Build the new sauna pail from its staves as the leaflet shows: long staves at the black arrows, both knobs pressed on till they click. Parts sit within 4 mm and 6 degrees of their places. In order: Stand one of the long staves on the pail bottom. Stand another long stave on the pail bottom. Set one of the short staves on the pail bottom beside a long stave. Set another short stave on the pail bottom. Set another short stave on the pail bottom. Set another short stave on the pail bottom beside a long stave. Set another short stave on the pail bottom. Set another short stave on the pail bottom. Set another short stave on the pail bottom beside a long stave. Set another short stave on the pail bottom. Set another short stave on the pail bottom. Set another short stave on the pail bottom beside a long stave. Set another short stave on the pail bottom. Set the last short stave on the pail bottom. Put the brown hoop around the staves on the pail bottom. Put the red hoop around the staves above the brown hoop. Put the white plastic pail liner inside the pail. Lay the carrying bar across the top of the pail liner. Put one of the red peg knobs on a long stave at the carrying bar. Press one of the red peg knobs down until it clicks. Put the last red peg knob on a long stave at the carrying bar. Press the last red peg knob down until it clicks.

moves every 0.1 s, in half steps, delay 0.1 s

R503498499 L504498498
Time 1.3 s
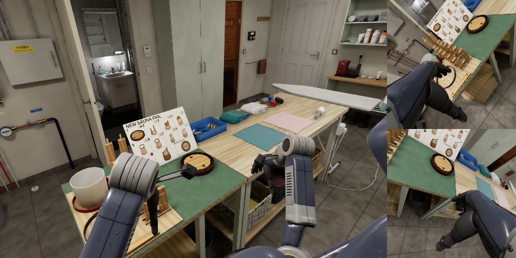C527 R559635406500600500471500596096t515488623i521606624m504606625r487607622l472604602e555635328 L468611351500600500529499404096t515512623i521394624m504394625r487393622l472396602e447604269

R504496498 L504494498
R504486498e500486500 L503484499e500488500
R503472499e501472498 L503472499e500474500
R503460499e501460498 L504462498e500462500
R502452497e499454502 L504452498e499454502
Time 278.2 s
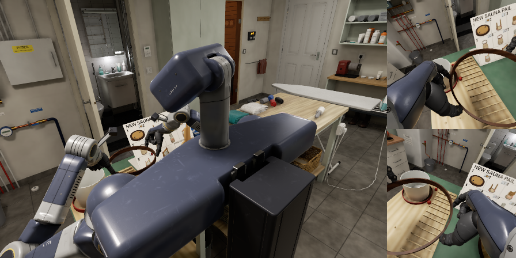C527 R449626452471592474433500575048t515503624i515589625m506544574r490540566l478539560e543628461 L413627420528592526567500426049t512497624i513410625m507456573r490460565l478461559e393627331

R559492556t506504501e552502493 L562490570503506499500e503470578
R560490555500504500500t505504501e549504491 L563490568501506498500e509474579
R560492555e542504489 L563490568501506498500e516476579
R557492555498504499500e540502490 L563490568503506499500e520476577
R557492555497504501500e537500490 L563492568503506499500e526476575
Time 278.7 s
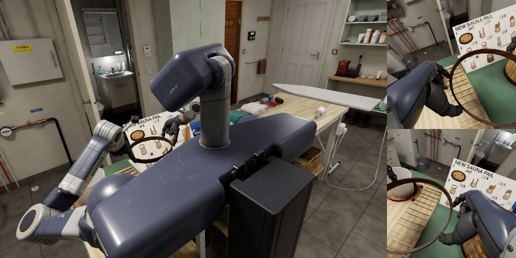C527 R467624471470592476437499578048t515504624i515590625m506544574r490540566l478539560e558630458 L430624441530592524563500423049t511497624i513410625m507456573r490460565l478461559e395619352

R558490554500504500500 L563490568503506499500e531476574
R558490554500504500500 L563488568503506499500e537476573
R557492555500504500500i501497501 L563490568503506499500e538478567
R556492554500504500500t504504500 L563490568503506499500e542476564
R556490554500504500500 L561490567503506499500e548476563
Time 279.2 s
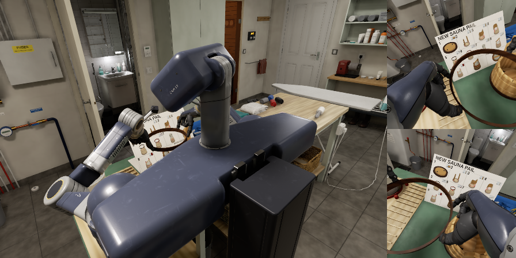C527 R484622488469592477441500581048t515504624i515590625m506544574r490540566l478539560e568629456 L446622460531592523560500420049t511497624i513410625m507456573r490460565l478461559e403613371

R557490552500504500500 L561490567503506499500e551474561
R557492552500504500500t504504501i502496501 L561488567503506499500
R556492554500504500500 L563488566503506499500
R556490554500504500500 L563488566503506499500
R556490554500504500500t501503500i501499500r500500499 L561490567503506499500
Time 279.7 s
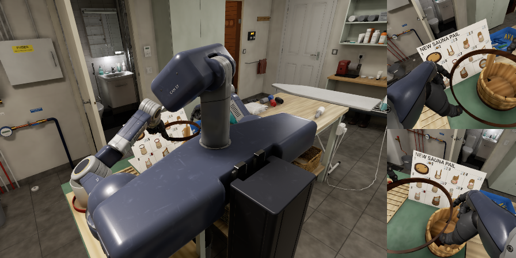C527 R499620503468592478444500583048t515505624i515590626m506544574r490540566l478539560e573626455 L459620477532592521556500417049t511497624i513410625m507456573r490460565l478461559e417606386

R556490554502504501500t500502500i501500500m500500499l501500499 L563488566503506499500e572470543
R554492553502504501500t500501500 L563490566503506499500e577466539
R550496548500504500500i500499500m500500498r500500499 L559494561503506499500
R535512531 L541510540
R515526514 L524524518
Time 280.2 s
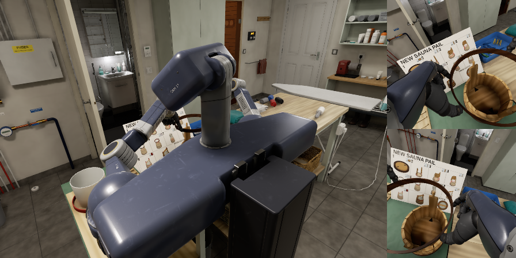C527 R516618519466592480448500586048t513505625i514591626m506544573r490540565l479539559e576621456 L475619495533592520552500415049t512497624i513410625m507456573r490460565l478461559e437598398

R500520500 L511518505
R494506494503500499500 L506504499
hold
R497498493500500500500
R499498494
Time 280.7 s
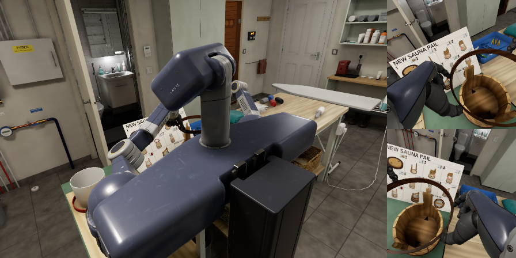C527 R519622523466592481449500586048t512505625i513591625m506544572r490540565l479539559e576622455 L478623500533592520551500414049t512497624i514410625m507456573r490460565l478461559e440599399

R497500493
R495508492499498502500e504502498 L505506496
R494518491 L503514495500502500500
R494528491 L503526495
R494536494 L505534496
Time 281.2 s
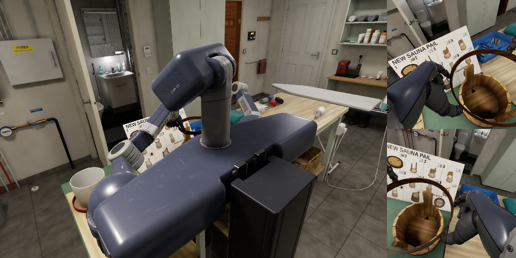C527 R519625523466592480449500586048t512505625i513591625m506544572r490540565l479539559e577623454 L478625500533592520551500414049t512497624i514410625m507456573r490460565l478461559e440601398

R494536494 L507534497
R497530493 L507528497
R497526493 L508522495
R495524492 L505522496
R495536492 L505534496
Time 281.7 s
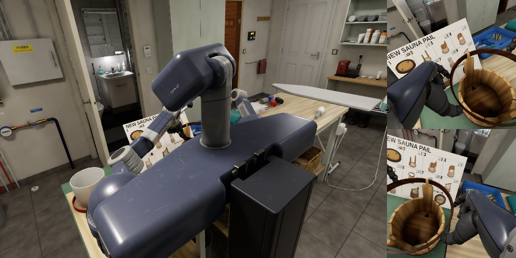C527 R519634523466592480449500586048t512505625i513591625m506544572r490540565l479539559e576629451 L478634499532593519551500414049t513497624i514410625m507456573r490460565l478461559e439606398

R494548494 L507548497e502520497
R496556495 L506556499e502520497
R497556493 L506554499
R495548492 L507546497
R495536492 L507536497
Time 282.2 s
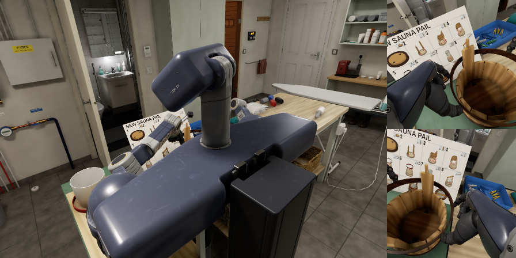C527 R519647523466592480449500586048t512505625i513591625m506544572r490540565l479539559e575636447 L478647500532593519551500414049t513497624i514410625m507456573r490460565l478461559e438612396

R494526494 L505524496
R494522494e500506496 L505518496
R495520492 L507516497
R497518493 L507516497
R496516495 L507516497
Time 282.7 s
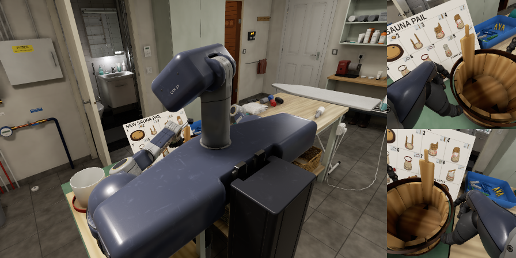C527 R519655523466592480449500586048t512505625i513591625m506544572r490540565l479539559e575640445 L478654499532593520551500414049t513497624i514410625m507456573r490460565l478461559e439616395

R496518495 L507516497
R497518493 L507516497
R497518493 L506516499
R496522495 L506522499
R494528494 L507526497
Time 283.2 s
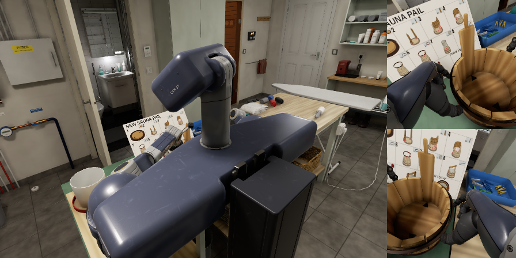C527 R519660523466592480449500586048t512505625i513591625m506544572r490540565l479539559e574642443 L478660499532593519551500414049t513497624i514410625m507456573r490460565l478461559e439618395

R495536492 L507532497
R497540493 L507536497
R496538495 L507534497
R494530494 L507528497
R495522492 L507522497e509500501
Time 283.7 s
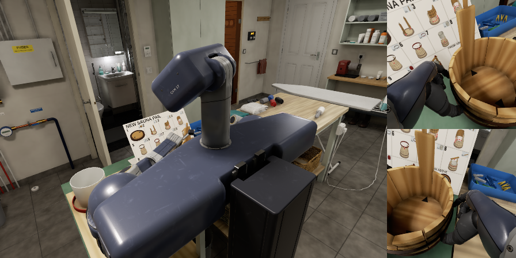C527 R519669523466592480449500586048t512505625i513591625m506544572r490540565l479539559e572646440 L478669499532593519551500414049t513497624i514410625m507456573r490460565l478461559e441622394

R497514493 L507512497
R496506495 L506502499
hold
hold
R503500499i502499500l500500499 L497496493l501500499
